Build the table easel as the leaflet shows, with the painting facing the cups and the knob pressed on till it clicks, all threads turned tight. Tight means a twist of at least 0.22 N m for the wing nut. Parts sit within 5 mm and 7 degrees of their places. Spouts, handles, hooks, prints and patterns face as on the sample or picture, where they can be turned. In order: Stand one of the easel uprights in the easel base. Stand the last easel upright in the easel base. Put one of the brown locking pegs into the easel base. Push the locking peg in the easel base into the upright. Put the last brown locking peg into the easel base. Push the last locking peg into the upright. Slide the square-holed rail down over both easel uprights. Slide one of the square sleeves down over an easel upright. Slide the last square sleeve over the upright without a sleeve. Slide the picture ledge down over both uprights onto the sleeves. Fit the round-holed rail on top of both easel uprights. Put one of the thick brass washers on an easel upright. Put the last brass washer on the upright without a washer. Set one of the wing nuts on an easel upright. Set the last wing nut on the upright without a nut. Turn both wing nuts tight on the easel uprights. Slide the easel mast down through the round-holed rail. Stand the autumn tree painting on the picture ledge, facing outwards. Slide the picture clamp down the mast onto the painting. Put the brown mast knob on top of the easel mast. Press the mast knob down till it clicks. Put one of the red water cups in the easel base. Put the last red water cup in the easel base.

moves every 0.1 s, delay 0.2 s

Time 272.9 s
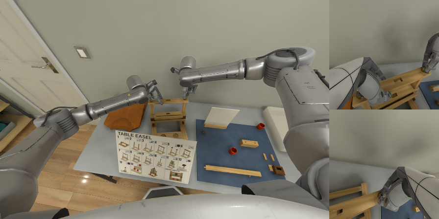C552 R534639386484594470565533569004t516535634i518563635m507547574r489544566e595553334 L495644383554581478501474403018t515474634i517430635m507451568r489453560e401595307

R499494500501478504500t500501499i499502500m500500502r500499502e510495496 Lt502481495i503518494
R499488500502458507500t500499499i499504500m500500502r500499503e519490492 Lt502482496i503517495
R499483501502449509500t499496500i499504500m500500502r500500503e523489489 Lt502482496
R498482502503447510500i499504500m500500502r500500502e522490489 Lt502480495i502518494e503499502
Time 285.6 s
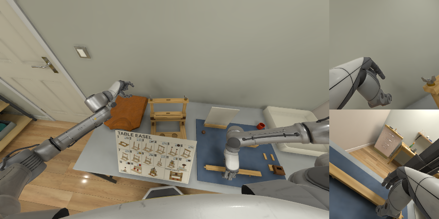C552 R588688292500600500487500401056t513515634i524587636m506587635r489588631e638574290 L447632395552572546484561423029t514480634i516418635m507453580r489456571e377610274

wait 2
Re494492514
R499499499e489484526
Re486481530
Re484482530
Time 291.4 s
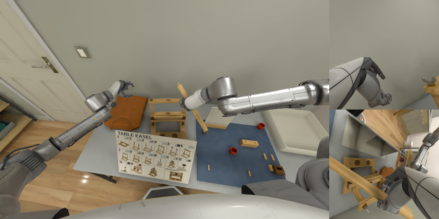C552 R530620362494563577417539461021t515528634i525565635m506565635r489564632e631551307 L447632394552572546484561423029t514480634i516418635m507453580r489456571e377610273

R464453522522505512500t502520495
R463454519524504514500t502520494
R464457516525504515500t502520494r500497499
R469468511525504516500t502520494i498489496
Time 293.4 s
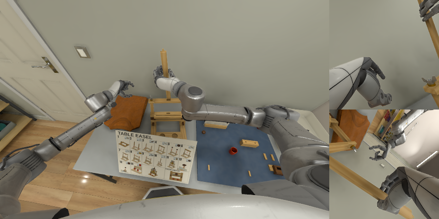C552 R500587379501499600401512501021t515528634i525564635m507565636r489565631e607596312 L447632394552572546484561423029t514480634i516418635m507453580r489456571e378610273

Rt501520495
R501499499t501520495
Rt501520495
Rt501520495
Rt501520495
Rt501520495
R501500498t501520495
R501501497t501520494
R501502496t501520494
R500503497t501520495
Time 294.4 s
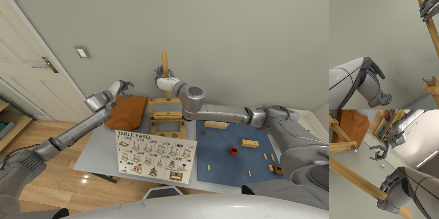C552 R500588379501499600401512501021t515528634i525564635m507565636r489565631e607596312 L447632394552572546484561423029t514480634i516418635m507453580r489456571e378610273

R500503497t501519495
R499501497t501519495
R498500496t501520495
R498499496t501520495
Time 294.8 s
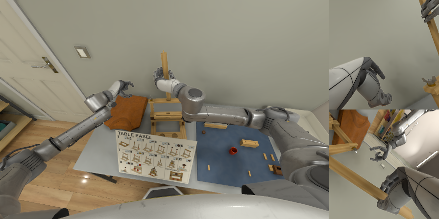C552 R500589378501499600401512501021t515528634i525564635m507565636r489565631e607598311 L447632394552572546484561423029t514480634i516418635m507453580r489456571e378610273

R499499498498500500500t501520495
R501498503496500501500t501520495
R503498508495500502500t501520495
R506498512492500503500t501520495
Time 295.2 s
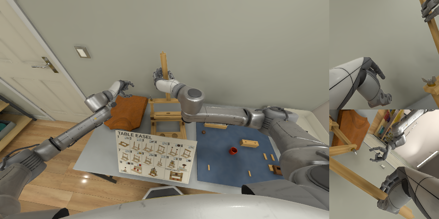C552 R499589378501502600401512501021t515528634i525564635m507565636r489564631e607597312 L447632394552572546484561423029t514480634i516418635m507453580r489456571e378610273

R508499515491500504500t501520494r501496498
R508500515491500504500t501520494
R507502514491500503500t501520495
R508502515491500504500t501520495i498488496r500497499
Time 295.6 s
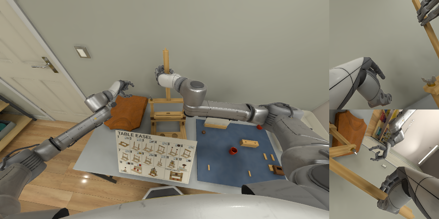C552 R502590384500513599400507499021t515528634i525564635m507565636r489564631e609593313 L447632394552572546484561423029t514480634i516418635m507453580r489456571e378610273

R507503514492501504500t501520495
R505503510494501502500t501520495
R503501505497500501500t501520495
Rt501520495
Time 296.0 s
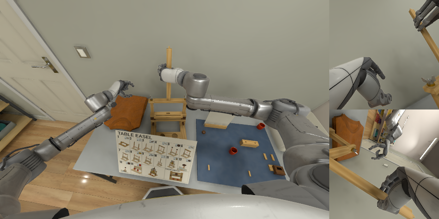C552 R504592390500525597400502500021t515527634i525564635m507565636r489565631e610589314 L447632394552572546484561423029t514480634i516418635m507453580r489456571e378610273

Rt502520495
Rt502520495
Rt502520495
R501501498t502520495
R501505498t502520495
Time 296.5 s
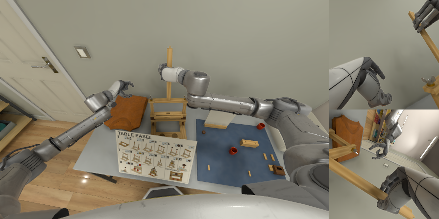C552 R505592391500525597400502499021t515527634i525564635m507565636r489565631e610589314 L447632394552572546484561423029t514480634i516418635m507453580r489456571e378610273

R500512497t502520495
R500520495499499500500t502520495
R501527493t502520495
R501533492500498501500t502520495
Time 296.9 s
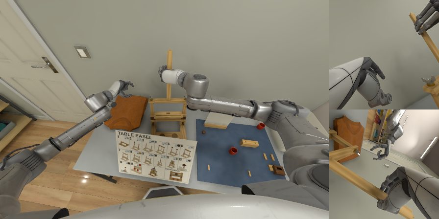C552 R505598390499526597400502499021t515528634i525564635m507565636r489565631e610592312 L447632394552572546484561423029t514480634i516418635m507453580r489456571e378610273

R501534493500498501500t502520495
R501530493t502520495
R501524494499499500500t502520495
R501516496t502520495
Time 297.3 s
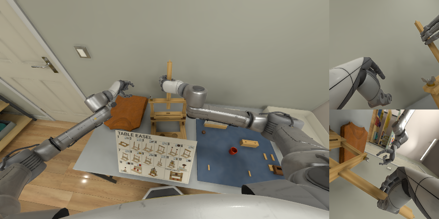C552 R505610388497526596400501497021t515528634i525564635m507565636r489565631e610600306 L447632394552572546484561423029t514480634i516418635m507453580r489456571e378610273

R500508497t502520495
R500503498t502520495e499500501
Rt502520495e500497503
Rt502520495
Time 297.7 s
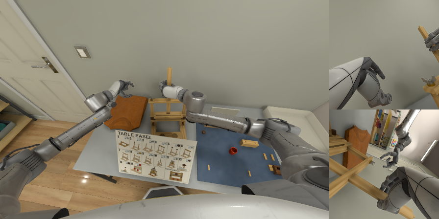C552 R505616386496527596400501496021t515528634i525565635m507565636r489565631e609606302 L447632394552572546484561423029t514480634i516418635m507453580r489456571e378610273

Rt502520495
R500501498t502520495
R500504498t502520495
R501506498499499500500t502520495
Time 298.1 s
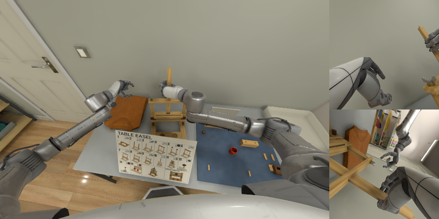C552 R505616386496527596400501496021t515528634i525565635m507565636r489565631e609605302 L447632394552572546484561423029t514480634i516418635m507453580r489456571e378610273

R501507497t502520495
R501507497t502520495
R500506497t502520494
R500504498t502520494
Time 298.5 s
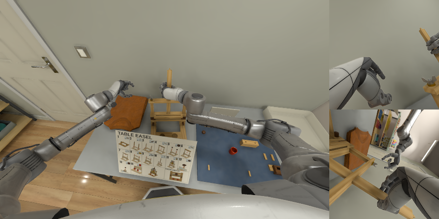C552 R505620386496528596400501495021t515528634i525565635m507565636r489565631e610606301 L447632394552572546484561423029t514480634i516418635m507453580r489456571e378610273

Rt502520495
Rt502520495
Rt502520495
Rt502520495
R501500498t502520495
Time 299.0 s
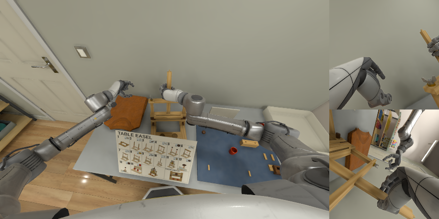C552 R505621386496528596400501495021t515528634i525565635m507565636r489565631e609608300 L447632394552572546484561423029t514480634i516418635m507453580r489456571e378610273

R501503498t502520495
R500507497t502520495
R500512496t502520494r500498499
R500514496t502520494
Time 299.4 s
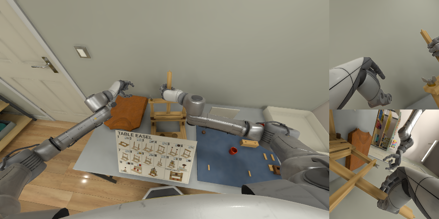C552 R505622385496528596400501495021t515528634i525565635m507565636r489565631e609608300 L447632394552572546484561423029t514480634i516418635m507453580r489456571e378610273

R500514496t502520495
R501511497t502519495
R501509497t502519495
R500507497t502519495
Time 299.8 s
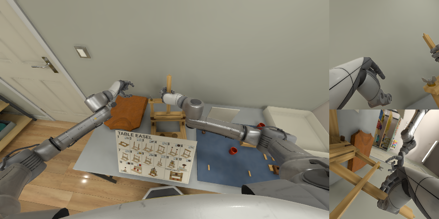C552 R505628384496528596400501495021t515528634i525565635m507565636r489565631e607614295 L447632394552572546484561423029t514480634i516418635m507453580r489456571e378610273

R500507497501500500500t502519495
R500507497t502520495
R501507497501500500500t502519495
R501504498502500500500t502519495
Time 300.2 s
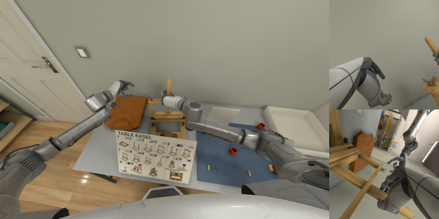C552 R505632384496527596400501495021t515528634i525565635m507565636r489565631e606617292 L447632394552572546484561423029t514480634i516418635m507453580r489456571e378610273

Rt502520495
R500500499t502520495
Rt502519495
Rt502520495
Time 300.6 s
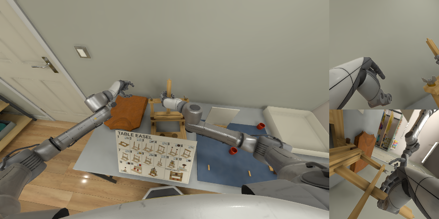C552 R505634383496526597400501495021t515528634i525565635m507565636r489565631e605619290 L447632394552572546484561423029t514480634i516418635m507453580r489456571e378610273

Rt502520495
Rt501510498i499494498m500498499r500499500
Rt500500499i500499500m500499500r500499500
Rt500499500i500501500m500501500r500501500
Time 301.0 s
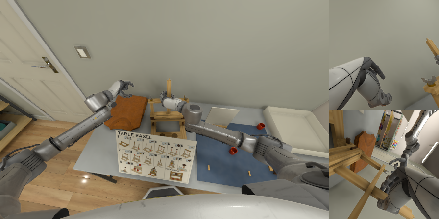C552 R505634384496526597400501495021t515528634i525565635m507565636r489565631e605619291 L447632394552572546484561423029t514480634i516418635m507453580r489456571e378610274

hold
R501497496t500501500i500501500m500502500r500502500
R501493492t500499500i500501500r500502500
R501486488t499496500i500505500m500505500r500505500
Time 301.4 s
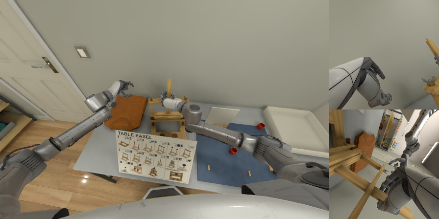C552 R505634383496526597400501495025t514525634i525566636m507566636r489566631e605619291 L447632394552572546484561423029t514480634i516418635m507453580r489456571e378610273

R501478485t499494499i500511499m500511499r500511500
R501476485t499496500i500511500r500510500
R501481488t500499500i500507500
R500489493t500502500
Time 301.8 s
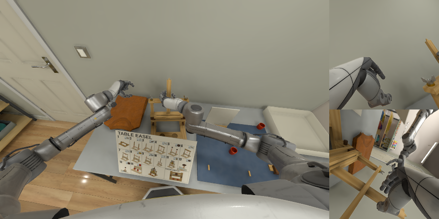C552 R505627378496526597400501495037t514521634i525574635m507574635r489574631e609615292 L447632394552572546484561423029t514480634i516418635m507453580r489456571e378610273

R500495497t500503500r499501500
hold
hold
Rt500499500i500501500
